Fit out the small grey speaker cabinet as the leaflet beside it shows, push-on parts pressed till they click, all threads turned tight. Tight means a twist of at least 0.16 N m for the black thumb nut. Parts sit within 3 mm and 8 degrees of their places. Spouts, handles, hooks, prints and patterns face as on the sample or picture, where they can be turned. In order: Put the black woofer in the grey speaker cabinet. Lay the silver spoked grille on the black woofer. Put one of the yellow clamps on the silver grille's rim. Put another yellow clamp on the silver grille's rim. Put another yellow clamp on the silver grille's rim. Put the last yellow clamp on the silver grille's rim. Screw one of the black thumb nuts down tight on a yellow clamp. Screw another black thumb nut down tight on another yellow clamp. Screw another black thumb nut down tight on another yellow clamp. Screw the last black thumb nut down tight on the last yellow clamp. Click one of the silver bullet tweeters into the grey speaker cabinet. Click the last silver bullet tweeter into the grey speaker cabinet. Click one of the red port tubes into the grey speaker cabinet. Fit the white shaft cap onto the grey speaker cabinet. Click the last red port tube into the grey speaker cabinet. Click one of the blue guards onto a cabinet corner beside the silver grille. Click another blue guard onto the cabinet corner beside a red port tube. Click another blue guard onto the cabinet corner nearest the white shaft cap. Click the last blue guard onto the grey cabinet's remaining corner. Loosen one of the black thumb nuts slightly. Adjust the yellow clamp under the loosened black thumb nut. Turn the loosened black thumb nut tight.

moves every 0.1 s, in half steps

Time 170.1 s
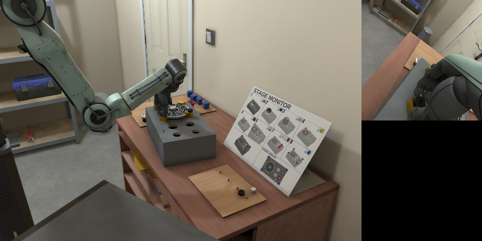C526 R476644568500600500463500593020t519536649i531574650m508576649r487548580e419614507

Rt500504500i500495500m500496500
Rt500499500i500495500m500501500
Rt501506498i499498499m500498499
Rt502517495i498493497m500493497r500501497
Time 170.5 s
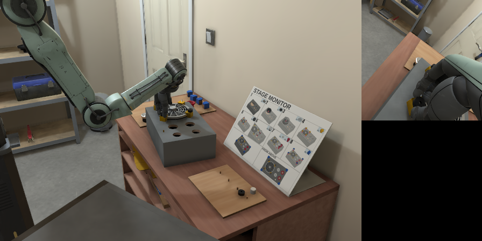C526 R476644568500600500463500593017t519537648i531572650m508575649r487548580e419614507

Rt502521493i498492496m500491496r500500496
Rt501517495i499493497m500493497
R500500500500518500500t502519494i498491497m500492497r500500497
R500500500500552500500r500500497
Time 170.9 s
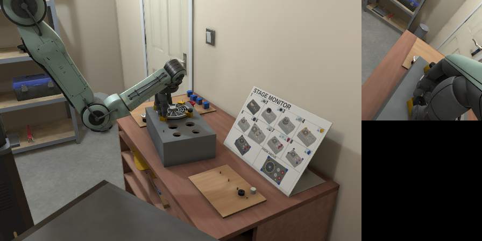C526 R476644568500600500473500596015t520539648i531572649m508574649r487548575e417615507

R500500500500576500500t502521493i498490497m499491497r500500497
R499500502500582500500t502522492i498489496m499490496r500501497
R500500500500580500500t502525491i498488496m499489495r500501497
R502500501501576498500t503526490i498487495m500488495r500501497
